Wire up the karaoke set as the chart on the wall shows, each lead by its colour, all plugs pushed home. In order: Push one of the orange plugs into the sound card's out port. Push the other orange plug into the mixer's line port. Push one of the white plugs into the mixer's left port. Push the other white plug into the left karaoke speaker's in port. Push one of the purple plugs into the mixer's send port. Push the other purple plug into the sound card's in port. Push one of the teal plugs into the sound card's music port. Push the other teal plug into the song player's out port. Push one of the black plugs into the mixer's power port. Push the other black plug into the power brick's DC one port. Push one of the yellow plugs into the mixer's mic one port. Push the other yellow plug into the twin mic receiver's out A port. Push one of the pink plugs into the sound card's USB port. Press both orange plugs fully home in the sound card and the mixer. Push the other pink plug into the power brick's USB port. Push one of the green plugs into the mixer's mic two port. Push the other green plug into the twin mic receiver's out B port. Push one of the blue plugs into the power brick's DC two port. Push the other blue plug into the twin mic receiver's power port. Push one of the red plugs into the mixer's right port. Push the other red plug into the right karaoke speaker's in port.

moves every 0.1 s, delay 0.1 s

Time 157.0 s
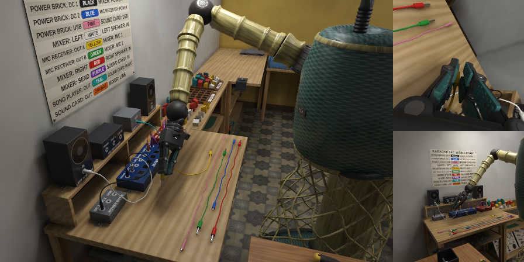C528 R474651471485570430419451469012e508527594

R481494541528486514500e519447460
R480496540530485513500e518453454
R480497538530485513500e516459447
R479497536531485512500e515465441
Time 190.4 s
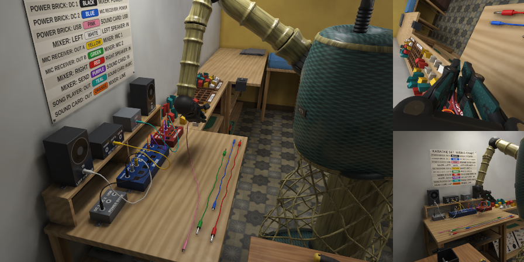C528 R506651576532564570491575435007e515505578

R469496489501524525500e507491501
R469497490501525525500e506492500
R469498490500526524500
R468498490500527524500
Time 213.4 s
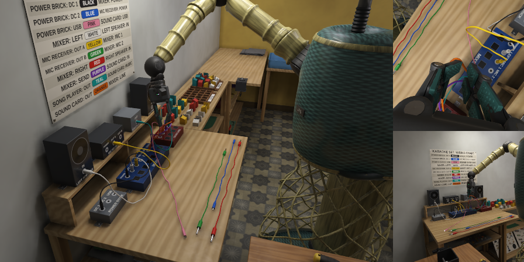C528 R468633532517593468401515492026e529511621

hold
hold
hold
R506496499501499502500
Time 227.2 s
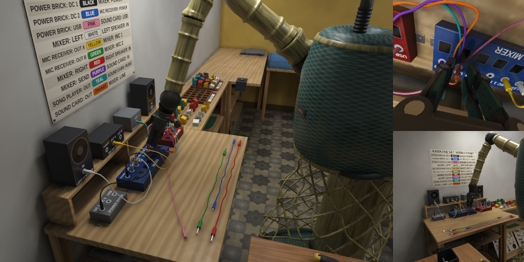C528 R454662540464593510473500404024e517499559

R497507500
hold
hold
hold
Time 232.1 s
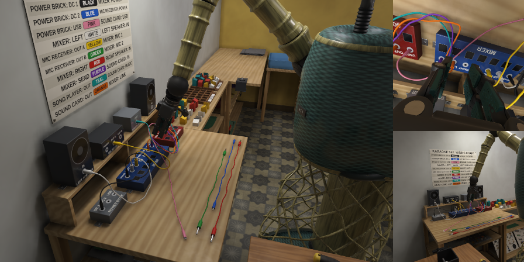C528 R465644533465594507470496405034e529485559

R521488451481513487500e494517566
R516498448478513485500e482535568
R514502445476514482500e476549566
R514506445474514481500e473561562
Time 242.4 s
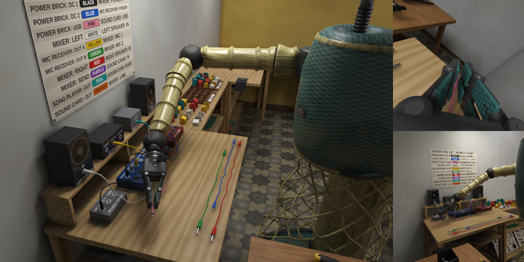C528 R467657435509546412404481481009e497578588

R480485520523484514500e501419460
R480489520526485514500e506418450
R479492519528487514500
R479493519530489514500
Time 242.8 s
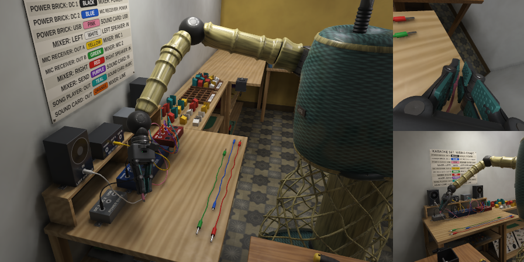C528 R460651442514570430415473455009e497547574

R479495519531490514500
R478496518532491515500
R478497517533493516500e527460419
R477497516533495517500e525476428
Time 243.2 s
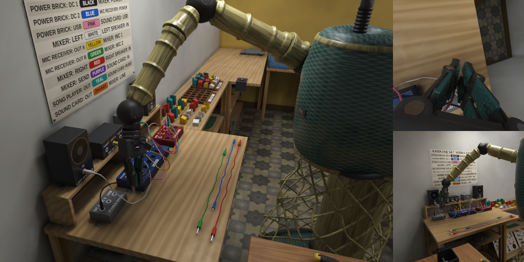C528 R450649451503596472430482431009e506520544

R477499515531497517500e523488433
R476501514530497518500e526495427
R475506513524498515500e522505434
R476513511517499511500e510516456
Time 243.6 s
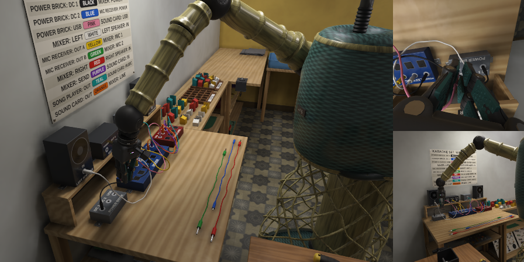C528 R440649457479597513436497423009e516514516

R480518511509500507500e495521484
R486520509e490519499
R494514505e492513503
Re498505499
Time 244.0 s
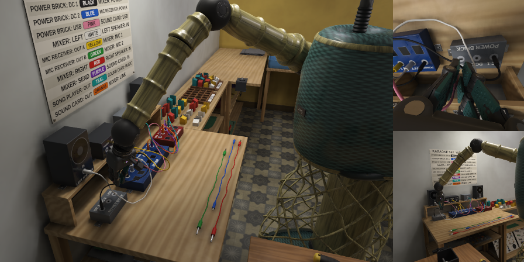C528 R432657462472593524436500423009e516522507

R500500499
hold
hold
hold
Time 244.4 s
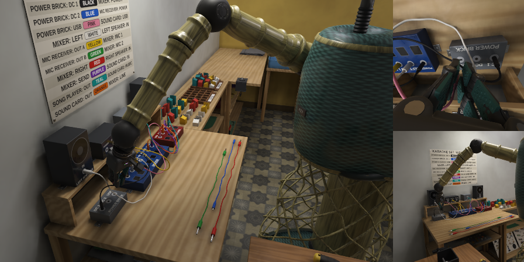C528 R432657461471593524436500423009e515523506

hold
R501499500
hold
hold
R500506500
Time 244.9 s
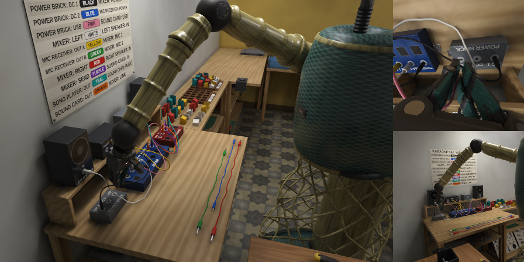C528 R432657461471593524436500423009e515523506

R500512499501501500500
R499517498
R499517498
R500516499
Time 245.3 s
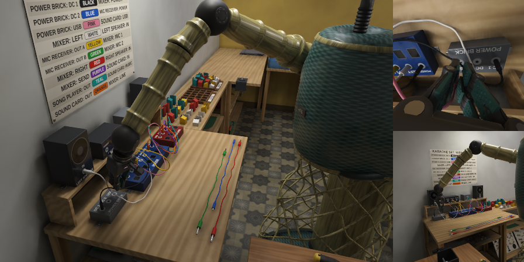C528 R432662461472593525435501424009e515526505

R500513500e496510500
R501509500e496508501
R500506500e498505500
R500503500500501500500e499503499
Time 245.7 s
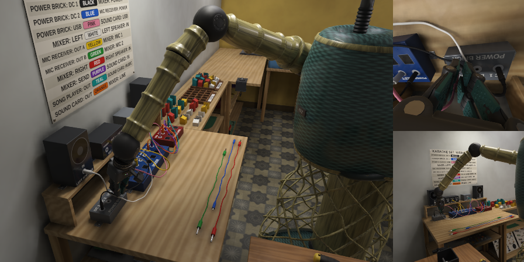C528 R432668461472593525435501424009e513531504

R501504500e499503499
R501505500e499503499
R501506500e499504499
R500507500
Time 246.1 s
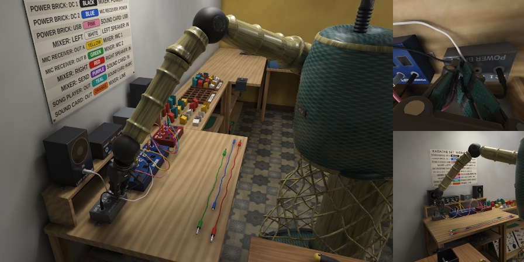C528 R432669461471592525435500424009e513532503

R500508500
R500510501
R501510501
hold
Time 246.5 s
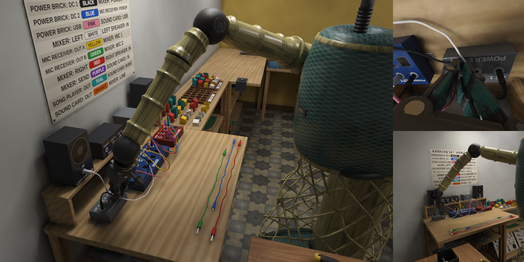C528 R432669461471592526435500424009e513532502

hold
hold
hold
R501502501
R501499501
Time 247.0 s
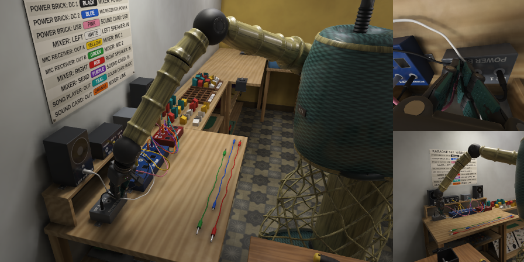C528 R432670461471592525435500424009e513533502

R501498501
hold
hold
R501499500500500500500
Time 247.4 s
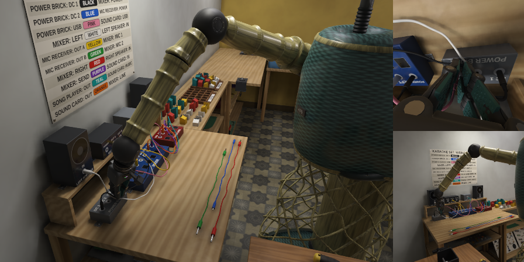C528 R432670461472593524435500424009e513532503

hold
hold
hold
R500500500500500500500
hold
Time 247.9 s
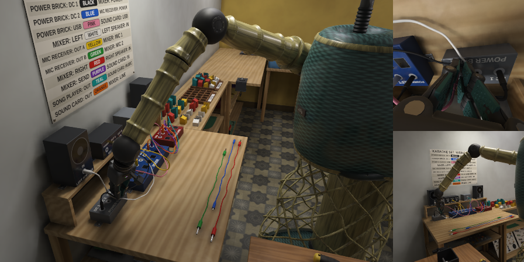C528 R432670461472593524435500424009e513532503

hold
hold
R500500500500500500512
hold
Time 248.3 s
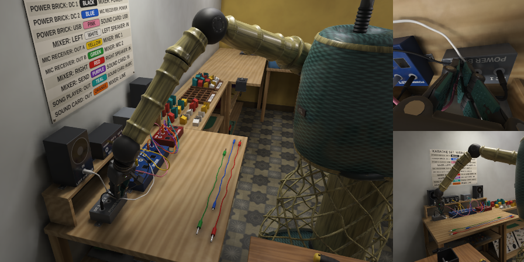C528 R432670461472593524435500424010e513532504

hold
hold
hold
hold
R505487496502500500513e503492501
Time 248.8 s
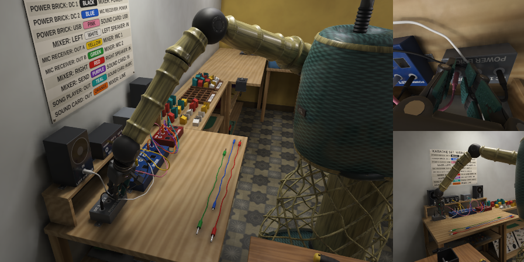C528 R432670461472593524435500424021e513532504

R510472492e503483507
R517458488500500500500e508469511
R522452485496500499500e513460512
R526456484486502498500e511456528
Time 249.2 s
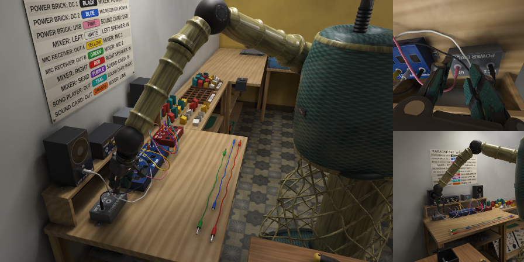C528 R437657457472593524435500424034e515525506

R529465485475503498500e505458549
R530476488468505496500e500465560
R530484489466507494500e495478564
R531490489465509493500e489492568
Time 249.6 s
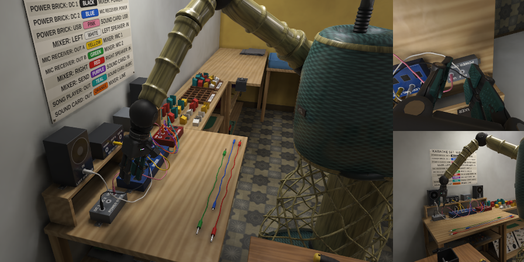C528 R449644451476597491431476432034e518507522

R532494489465511492500e486504571
R533498492466512490500e483515569
R535501493467513489500e482525566
R536503492469514488500e481533561
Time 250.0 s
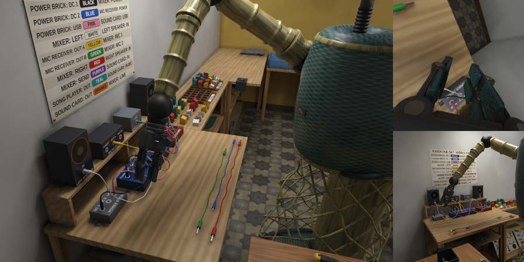C528 R463642447482584449417459462034e513506548

R538506492470514488500e481541555
R541508492471515487500
R543511493474515486500
R545514492477515485500
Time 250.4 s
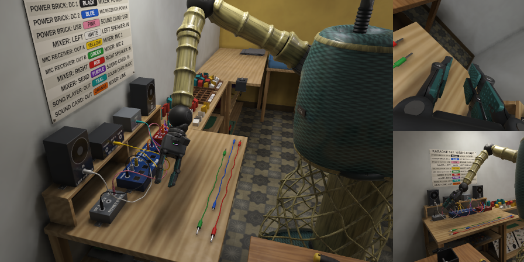C528 R480644444481560423406467497034e506520568

R547519492479514485500
R545524493482514485500e483562515
R543530494485513486500e485563505
R536536495490509490500e488559496
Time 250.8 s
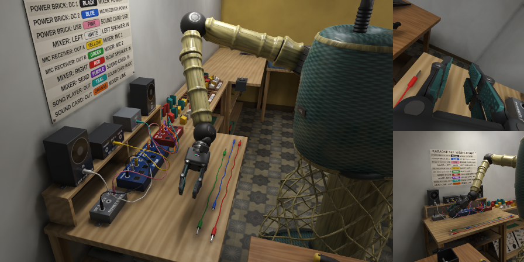C528 R499653441475542413403491524034e499542577

R527539496495505495500e491552492
R516535498498502498500e494540493
R507528500e497529495
R502516500
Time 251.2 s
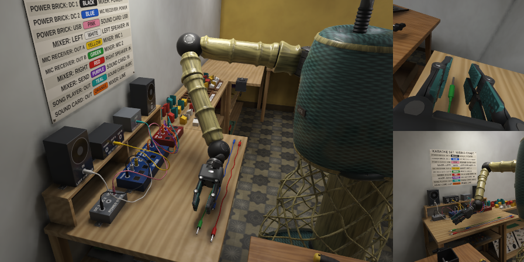C528 R509668440472539412405500530034e495563574

hold
hold
hold
R499505501500499500487
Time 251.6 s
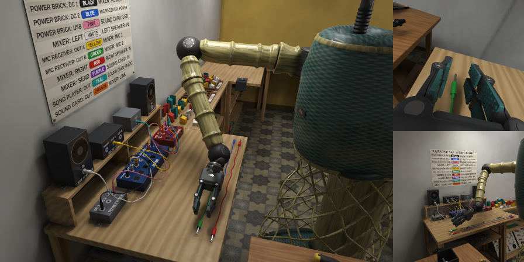C528 R509671440472538412405500530034e494567573

R498510501500497500500
R498513501499496500500
R498514501499497500500
R499515501
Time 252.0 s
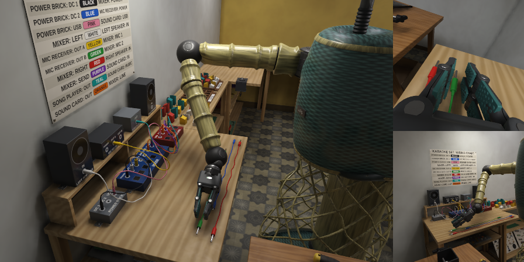C528 R508675441475538411404500527021e494571576

R500512500
R500510500
R500507500
hold
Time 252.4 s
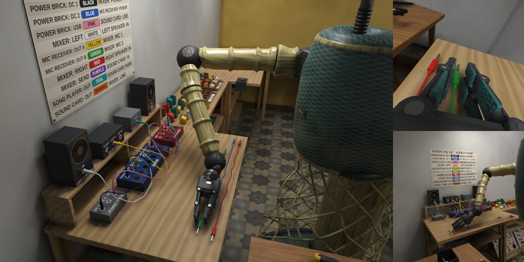C528 R508680441476538410403500526021e494577577

hold
hold
R501501499500500500479
Re499497497
hold
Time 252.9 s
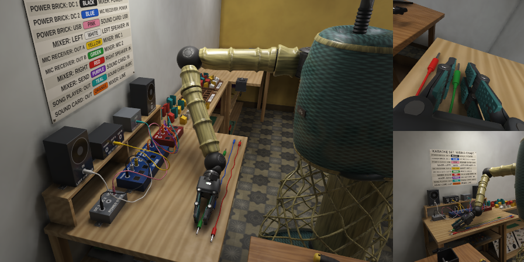C528 R508681441476537410403500526018e494578576

hold
R500500500
hold
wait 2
Re501506508
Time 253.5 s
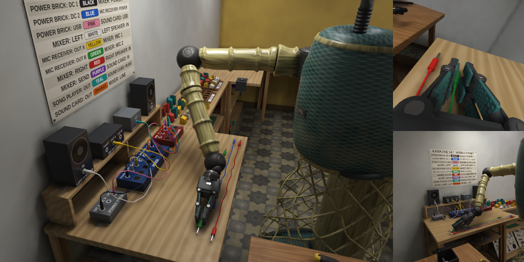C528 R508681441476537410403500526012e494577576

Re505522520
Re508532529
R500500500e509533530
Re511536529
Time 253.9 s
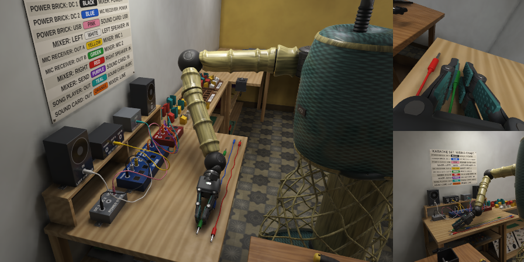C528 R508680441476538411403500526012e496584583

Re512535527
Re513534524
Re513532522
R500500500e513530519
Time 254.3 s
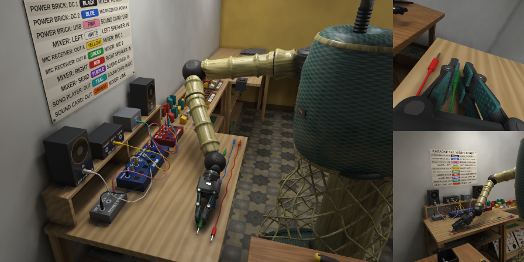C528 R508681441476538411403500526012e500598594

Re513528517
Re514528516
Re514528514
Re514527513
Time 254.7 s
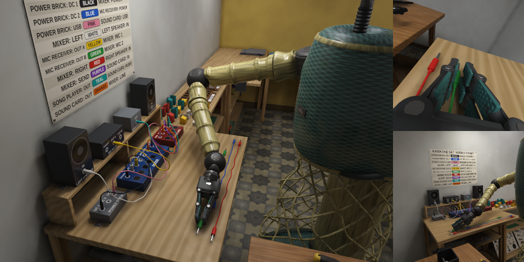C528 R508681441476538411403500526012e506610601

Re514525512
Re514524509
Re515525509
Re515525508
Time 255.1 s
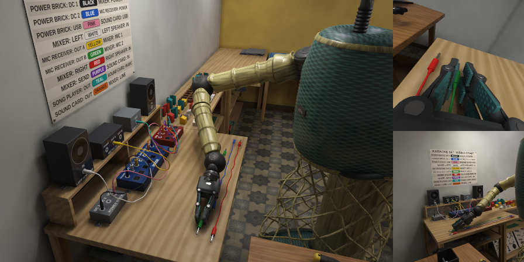C528 R508681441476538411403500526012e511620606

R500498499e514522507
R500488501e506506506
R498475503501500502500e496485506
R493462511503500507500
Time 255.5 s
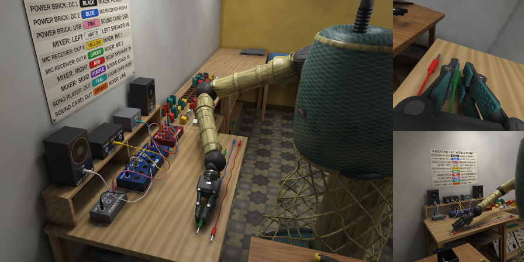C528 R508679441476538411403500526012e516628609

R488455519506501513500
R483458527510501518500
R479464533514502521500
R477472536518501522500e492437513
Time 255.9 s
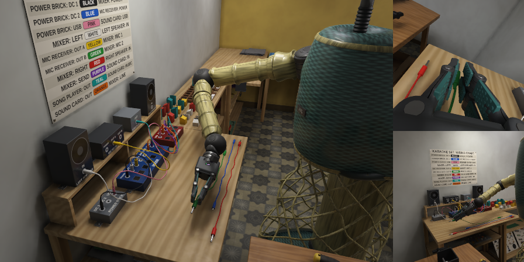C528 R503662449468540414405481526012e512609614

R476478537521501522500e494438510
R477484537523500520500e495437504
R477488536525500519500
R477490535527498517500e497438496
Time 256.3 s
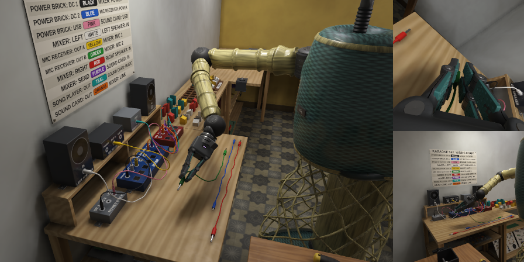C528 R493652464453549427418446517012e509584620

R478492535529496516500e500447496
R478495536531495514500e500443490
R478497536532494512500e499435480
R478497536533493509500e501429473
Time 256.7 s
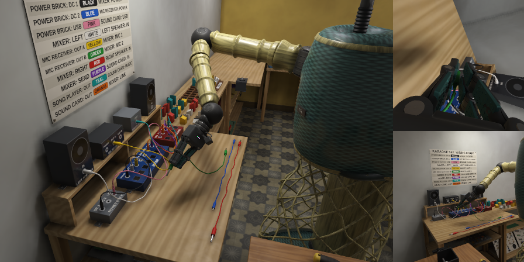C528 R485648478443560443432427491012e509561619

R479498535534491506500e503426466
R479498536535490503500e506426459
R477498537535488500500
R477498537535487497500e511435452
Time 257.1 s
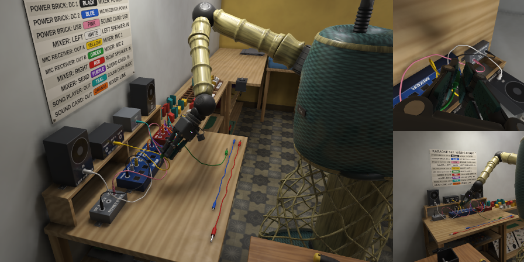C528 R474647495440575470448436444012e511531607

R476498535533486493500e511444449
R476499533530486490500e511450445
R475499527524486488500
R476499523520487487500e508470451
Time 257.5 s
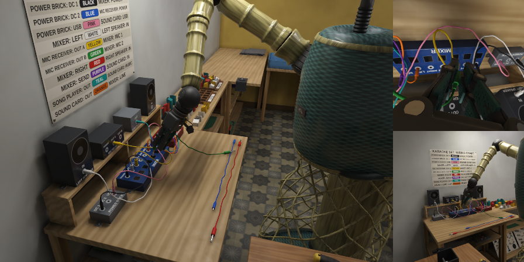C528 R466647508448585494459469414012e516507588

R474503519515489489500e500488465
R471512516509493492500e491509484
R473520513505497496500e487519495
R481521508e487519497
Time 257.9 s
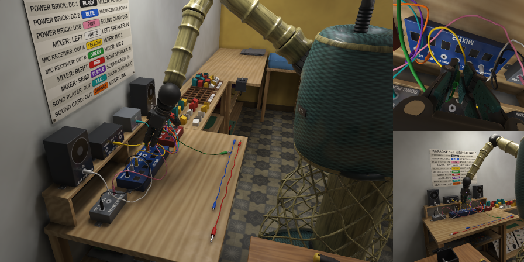C528 R453649518464593510473500404012e516502575

R490515503e491512497
R497506500e497504498
Re500501499
hold
